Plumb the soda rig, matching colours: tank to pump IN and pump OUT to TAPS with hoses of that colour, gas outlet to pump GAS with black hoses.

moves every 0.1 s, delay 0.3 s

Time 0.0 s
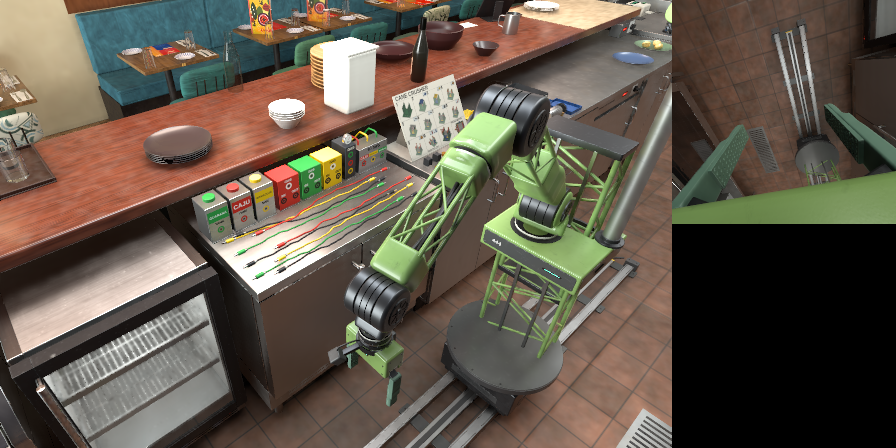C538 R519711382500600500435500576104e590602461

hold
B499500497
B496500488
B491500477
B486500465
B482499454
B479499444
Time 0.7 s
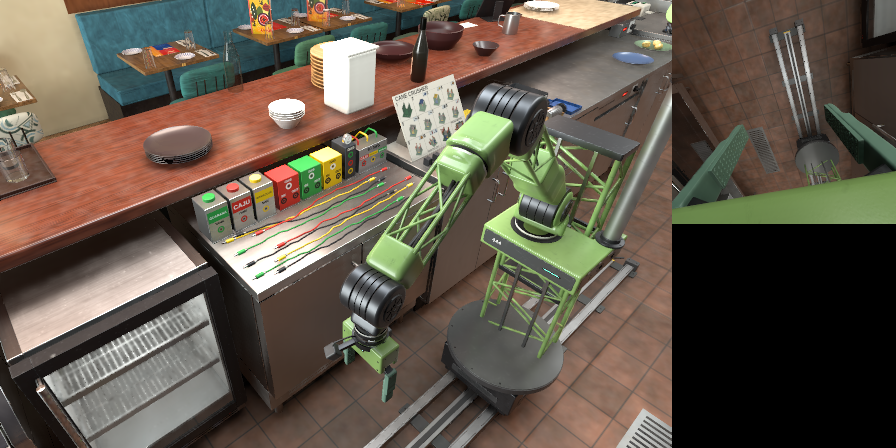C538 R516711386500600500437500577104e589602463

B476498436
B473496430
B471494425
B470492421
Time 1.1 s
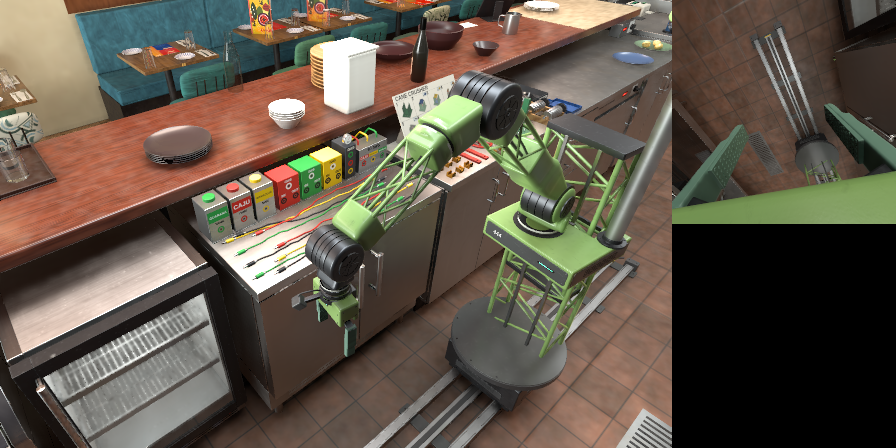C538 R498711417500600500449500586104e582602480

B470490420
B470489421
B472488423
B475487427
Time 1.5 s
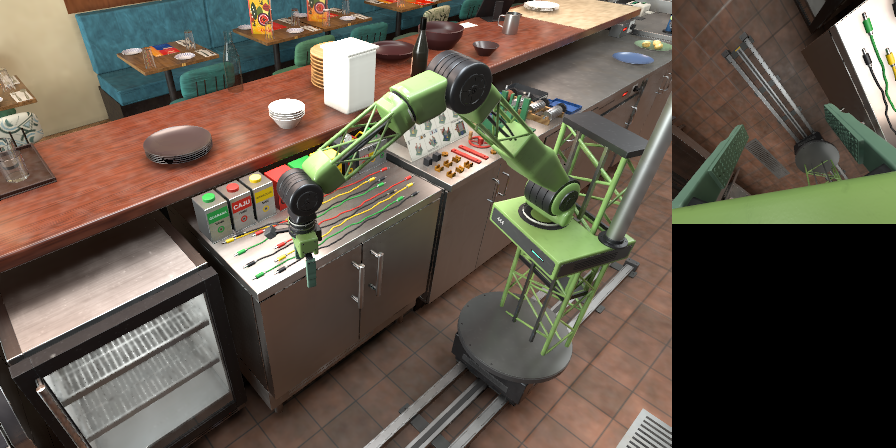C538 R478711473500600500469500595104e574602515

B478487433
B482487441
B485488450
B488491460
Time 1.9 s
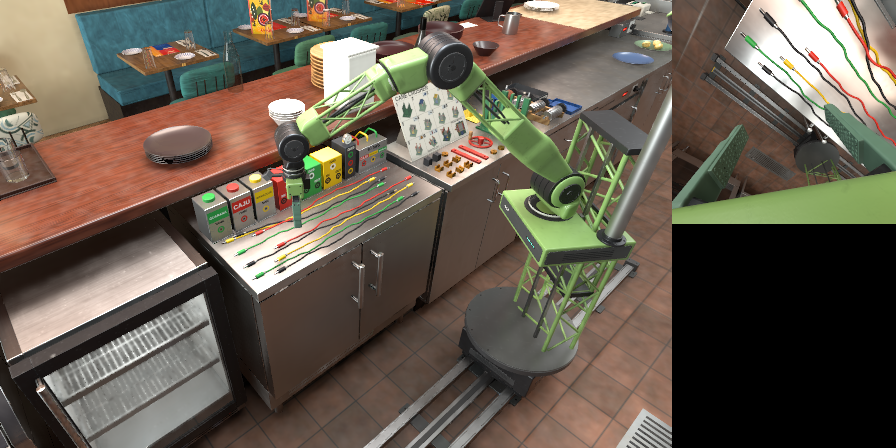C538 R470711534500600500491500600104e573602553

B492493471
B496495483
hold
hold
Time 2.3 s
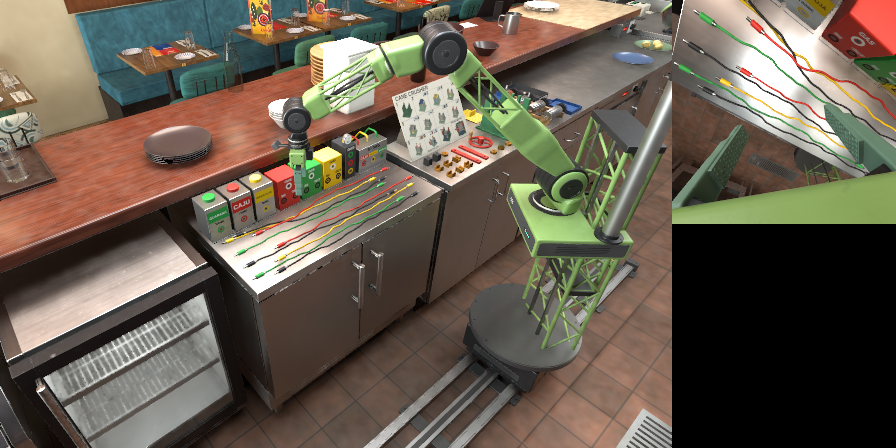C538 R471711573500600500505500600104e576602580

hold
hold
hold
hold
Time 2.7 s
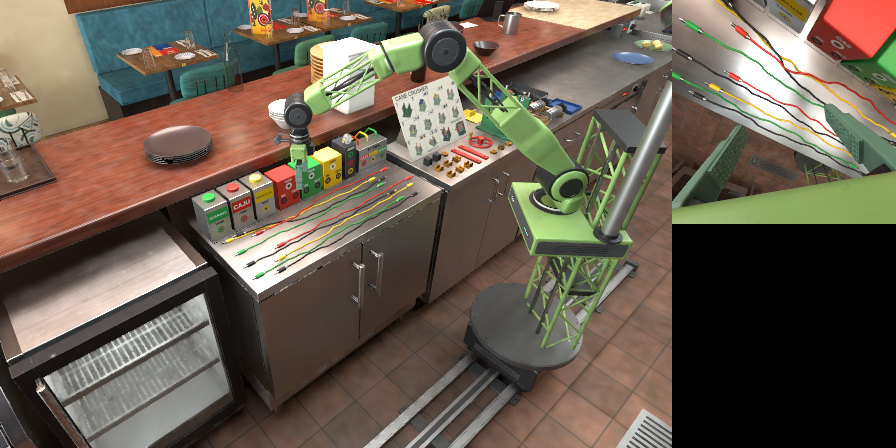C538 R471711578500600500507500600104e577602586

R492508498500496502460
R483517495500492505460
R474526493500489507460
R470530492500487508460
R467533491499485509460
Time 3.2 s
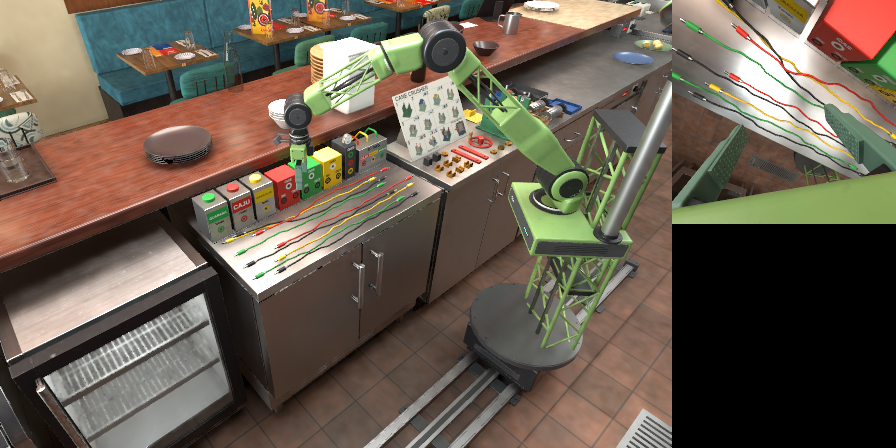C538 R470712578499600500505500600102e576602585

R466533489499485510460
R466532490498485510473
R466534489497485509500
R466534490497485509500
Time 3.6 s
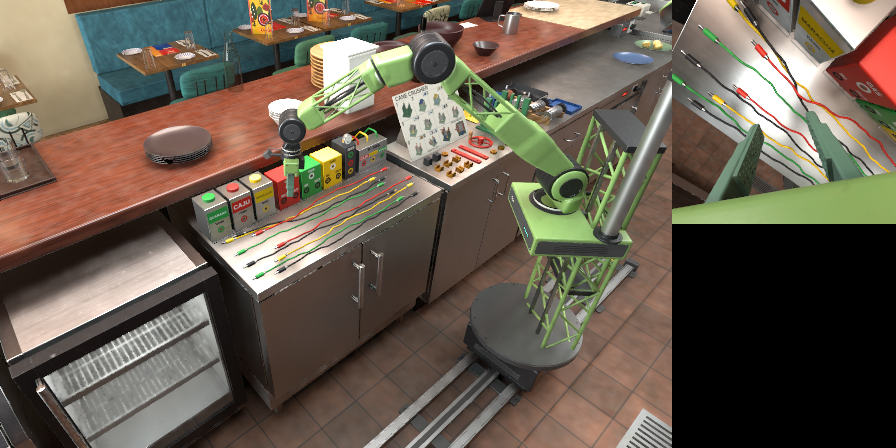C538 R458724575488599498486500599048e569611584

R467533489497485510500
R468531490496485509500
R470529491496486508500
R476524493496489507500
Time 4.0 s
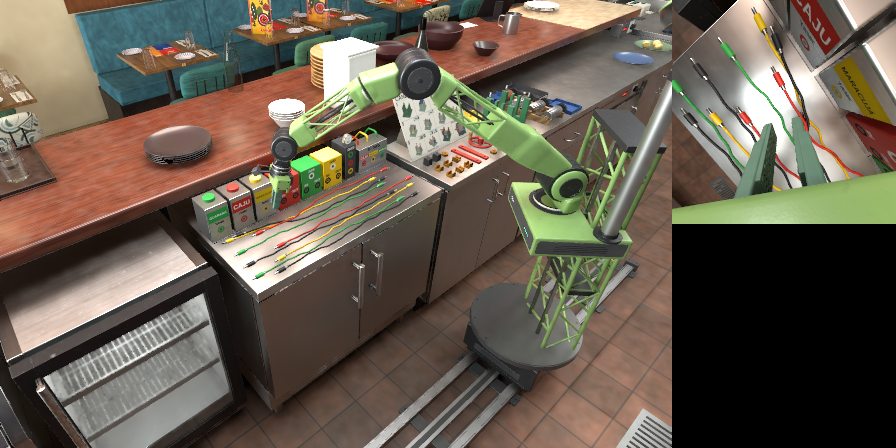C538 R443738571477597491465500594021e560623584

R483516495497492505500
R491508498
hold
hold
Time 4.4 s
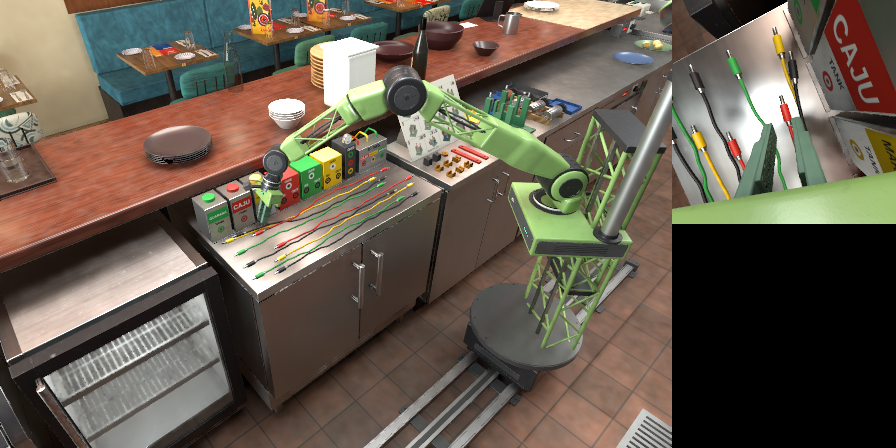C538 R431750566469593481447500585021e552635585

hold
hold
hold
hold
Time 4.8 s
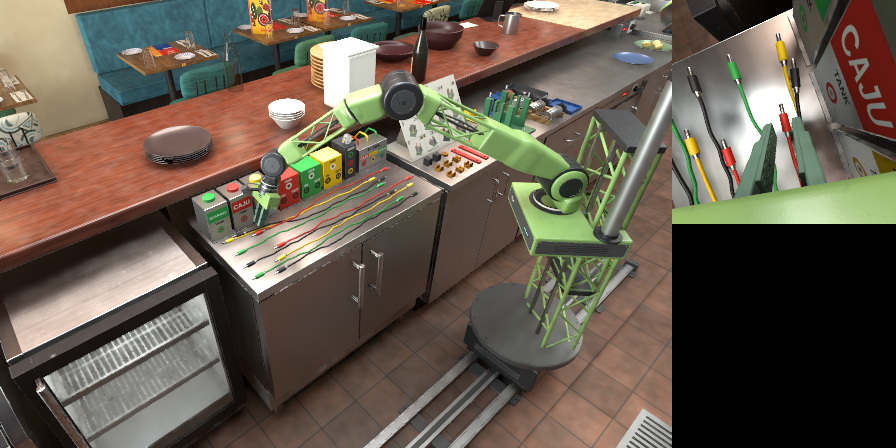C538 R429752566468592478444500583021e550638585

hold
R500511499500499500500
R500521499
R499525499500499500500
R500520499
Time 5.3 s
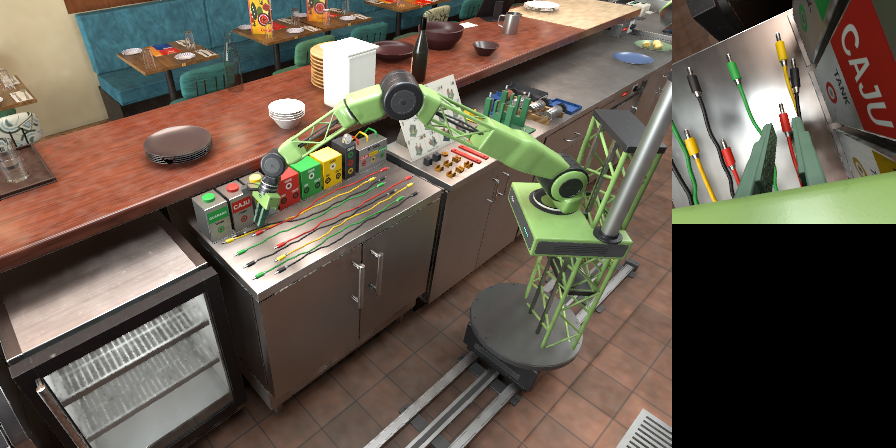C538 R429753566468592478444500583021e550638585

R500514499
R500509500
R500510500
hold
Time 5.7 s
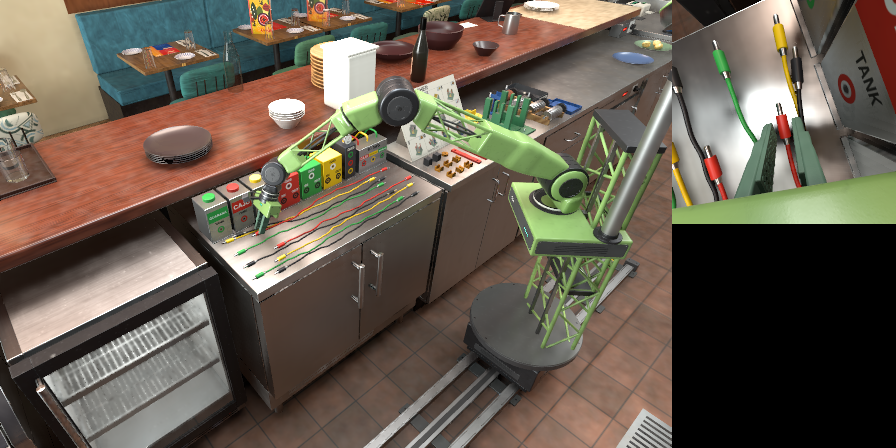C538 R429761566468592478443500582021e548643585

hold
R501497499
R501486499
R500477500
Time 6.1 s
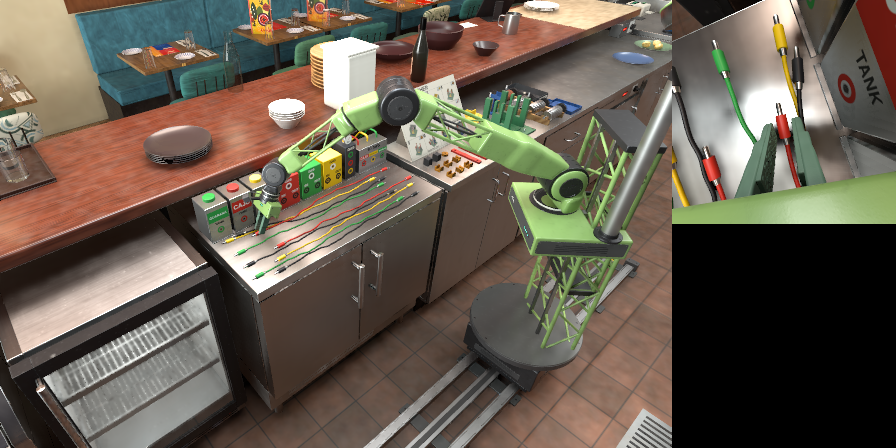C538 R429761566467592479443499582021e548643585

R499475500
R500485500
hold
hold
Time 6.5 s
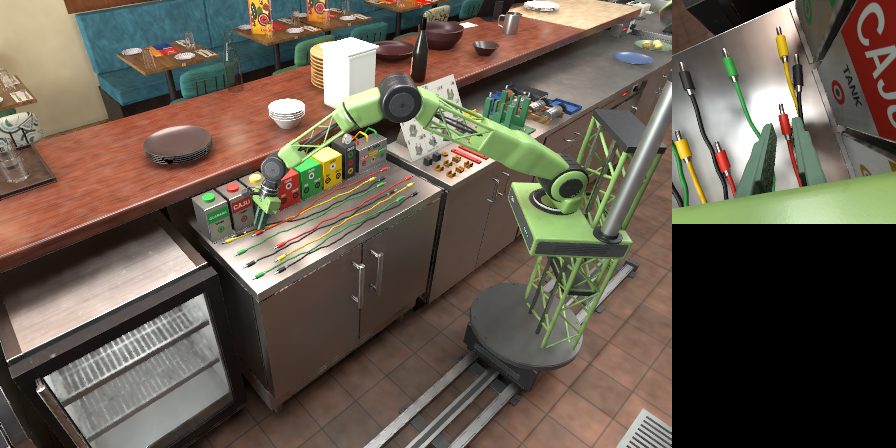C538 R429754566468592478443500582021e549640585

hold
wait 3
R500506500503499502500
R500512501506499504500
R500516501508500506500
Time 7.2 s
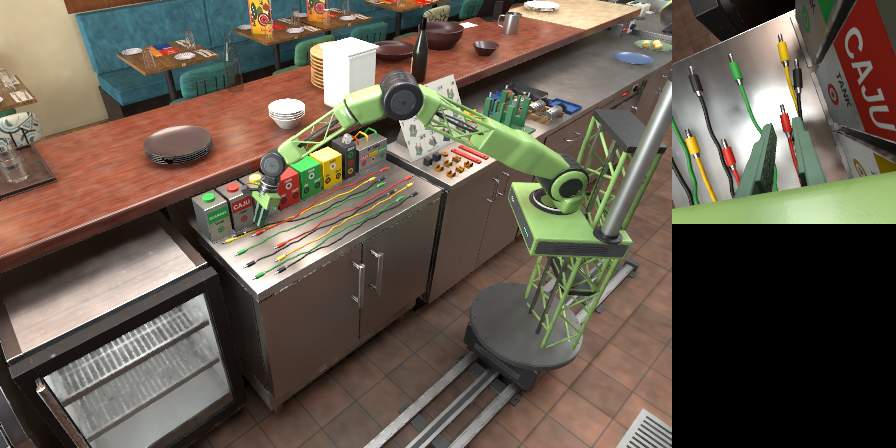C538 R429752565468592478443500582021e550638585

R499517502509500506500
R499515501508500505500
R499512500505500504500
R500508500503500503500
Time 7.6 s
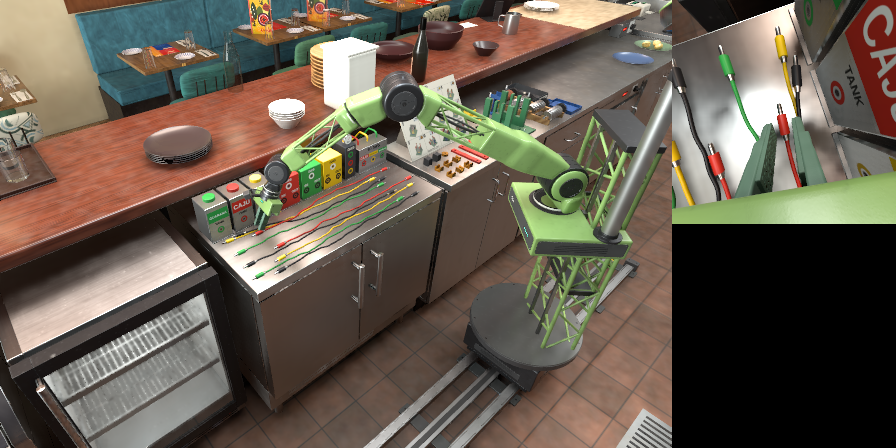C538 R429757566462591486443489581021e551638583

R500506500501500501500
hold
hold
hold
